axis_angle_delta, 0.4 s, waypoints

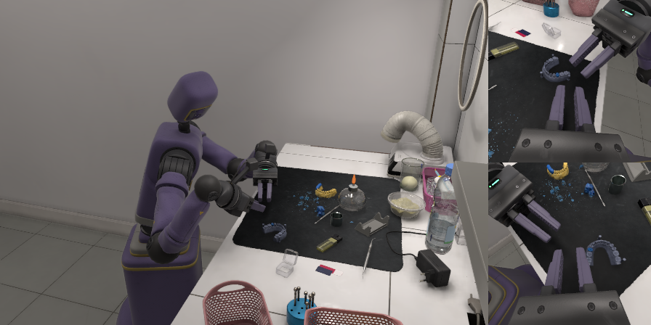R 329 -323 69, 68 46 -57, 56 -83 0, 18. L 352 -270 65, -10 -92 -38, -99 11 0, 13. Camera 271 -1286 643, 2 91 -42, 100 -4 -2

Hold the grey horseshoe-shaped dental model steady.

right position: 0.4 -0.4 -0.4; rotation: -0.12 0.23 -0.96 2.1
left position: 0.0 0.0 -0.1
